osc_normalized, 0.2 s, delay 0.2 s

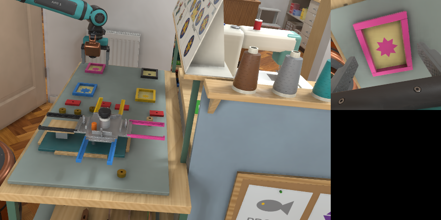R 666 228 50, 0 0 -100, 98 -18 0, 102. Camera 641 -1324 620, 22 86 -46, 97 -19 11

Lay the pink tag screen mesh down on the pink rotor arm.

[0.009, 0.001, -0.068, 0.000, 0.000, 0.000, -0.85]
